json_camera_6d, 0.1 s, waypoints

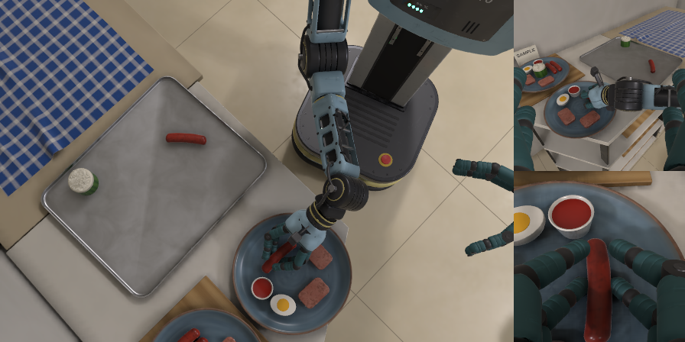R 41 185 1054, -59 65 47, -67 -73 16, 14, tips 19 -15 131, 19 15 131, -19 16 131, -19 -17 131. L 335 57 775, -97 11 23, -4 -96 28, 112, tips 19 66 131, 19 -66 131, -19 -66 131, -19 66 131. Base. Camera 1104, 0 -22 -97
{"right": {"position": [0.041, 0.185, 1.054], "rotation": [-0.450, 0.220, -0.865, -0.668, -0.726, 0.163], "gripper": 0.014, "thumb": [0.019, -0.015, 0.131], "index": [0.019, 0.015, 0.131], "middle": [-0.019, 0.016, 0.131], "ring": [-0.019, -0.017, 0.131]}, "left": {"position": [0.335, 0.057, 0.775], "rotation": [-0.252, -0.257, -0.933, -0.043, -0.960, 0.276], "gripper": 0.112, "thumb": [0.019, 0.066, 0.131], "index": [0.019, -0.066, 0.131], "middle": [-0.019, -0.066, 0.131], "ring": [-0.019, 0.066, 0.131]}, "base": [0.000, 0.000, 0.000]}

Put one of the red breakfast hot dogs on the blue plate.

{"right": {"position": [0.041, 0.185, 1.055], "rotation": [-0.454, 0.218, -0.864, -0.668, -0.725, 0.168], "gripper": 0.021, "thumb": [0.019, -0.021, 0.131], "index": [0.019, 0.021, 0.131], "middle": [-0.019, 0.011, 0.128], "ring": [-0.019, -0.011, 0.128]}, "left": {"position": [0.335, 0.057, 0.775], "rotation": [-0.252, -0.261, -0.932, -0.030, -0.960, 0.277], "gripper": 0.112, "thumb": [0.019, 0.066, 0.131], "index": [0.019, -0.066, 0.131], "middle": [-0.019, -0.066, 0.131], "ring": [-0.019, 0.066, 0.131]}, "base": [0.000, 0.000, 0.000]}
